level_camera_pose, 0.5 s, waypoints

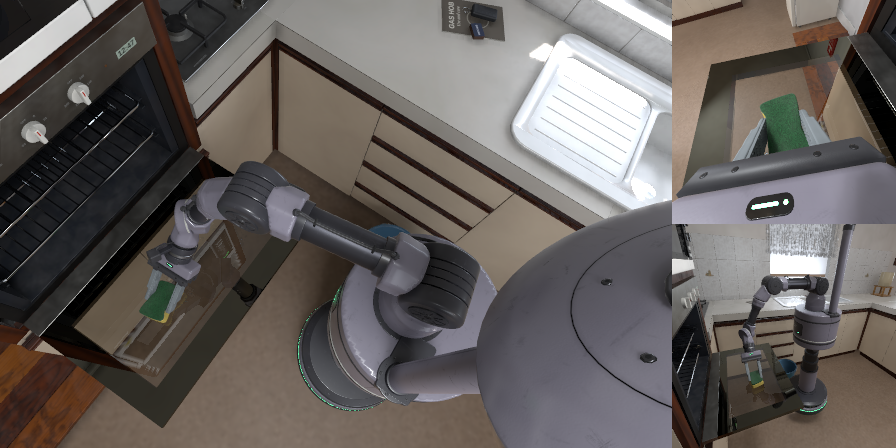R -299 1146 215, -36 71 -61, -86 0 51, 52. Camera 1939, 12 93 36, 99 -13 0
R425786304464571439414500551052

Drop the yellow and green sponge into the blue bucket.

R422782298464571439414500551049
